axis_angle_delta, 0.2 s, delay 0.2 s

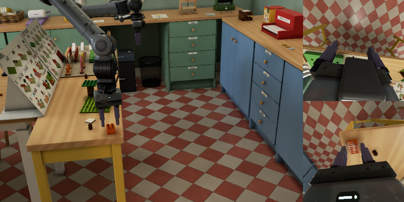R 342 -674 805, 0 0 -100, -99 -11 0, 43. L 495 171 894, 0 0 -100, 0 -100 0, 94. Base. Camera 416 -1845 1389, 6 91 -40, 100 -9 -4

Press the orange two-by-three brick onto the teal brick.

right position: 0.0 0.0 -1.7
left position: 0.0 0.0 0.0
base: 0.0 0.0 0.0
